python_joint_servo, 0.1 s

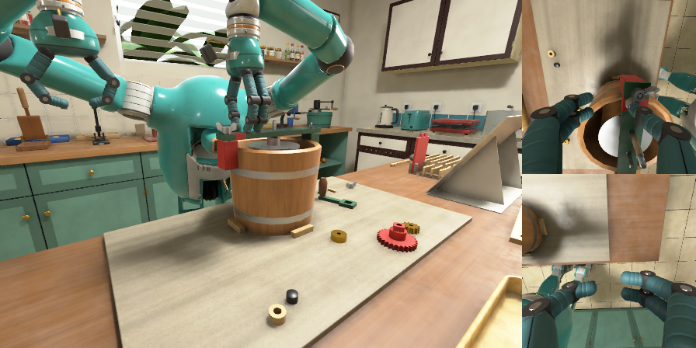R joints 129 88 -70 107 -63 109 -54, 431 -283 288, -2 -1 -100, 29 -96 0, 29, tips 0 -24 129, 12 22 131, -12 23 131. L joints 132 42 -71 83 -71 102 -92, 494 5 260, 0 -1 -100, -96 -26 1, 48, tips 0 35 146, 12 -30 147, -12 -30 147. Torso joints 386. Base. Camera 967 -123 296, -91 31 -28, 33 95 0
right.servo_j([2.255, 1.544, -1.224, 1.876, -1.095, 1.897, -0.935])
right.gripper.move(0.029)
right.move_thumb(0.000, -0.024, 0.129)
right.move_index(0.012, 0.022, 0.131)
right.move_middle(-0.012, 0.023, 0.131)
left.servo_j([2.306, 0.729, -1.233, 1.440, -1.238, 1.786, -1.597])
left.gripper.move(0.048)
left.move_thumb(0.000, 0.035, 0.146)
left.move_index(0.012, -0.030, 0.147)
left.move_middle(-0.012, -0.030, 0.147)
torso.move(0.386)
base.move(0.000, 0.000, 0.000)

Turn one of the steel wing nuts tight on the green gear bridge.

right.servo_j([2.254, 1.546, -1.224, 1.876, -1.095, 1.897, -0.938])
right.move_thumb(0.000, -0.024, 0.130)
right.move_middle(-0.012, 0.023, 0.130)
left.servo_j([2.319, 0.653, -1.246, 1.327, -1.264, 1.789, -1.638])
left.gripper.move(0.044)
left.move_thumb(0.000, 0.031, 0.145)
